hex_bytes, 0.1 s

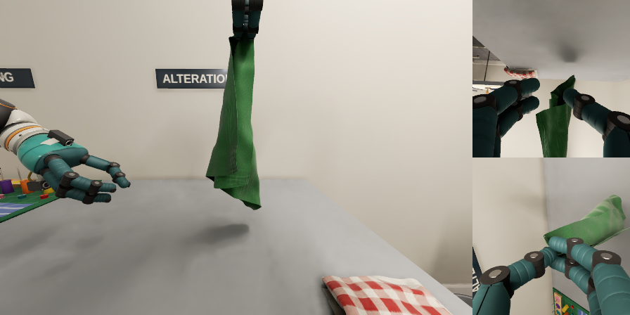R 14 -158 299, -1 73 69, 0 69 -73, 0, tips 0 -3 142, 12 6 145, -12 3 145. L -236 115 285, 84 55 1, -1 0 100, 26, tips 0 22 145, 12 -21 146, -12 -21 146. Base. Head 0 12. Camera 1019, 0 20 98, 100 0 0

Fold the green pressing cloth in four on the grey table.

800800800800800800FFF800800800800800800800800800800800800800800800CBC800800800800800800800800800800800800800800
